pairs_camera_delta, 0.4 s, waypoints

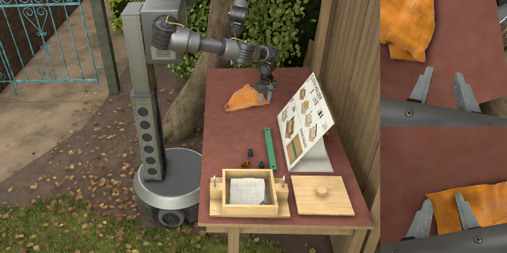R 415 -144 2101, 5 80 59, -95 22 -22, 37. L 261 -362 2159, 5 80 59, -78 -34 53, 35. Base. Camera 1968, -5 -80 -59

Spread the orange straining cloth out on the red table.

R: position x=-1 y=+1 z=+0 grip=-1 | L: position x=+0 y=+0 z=+0 | base forward=+0 left=+0 turn_left=+0.0
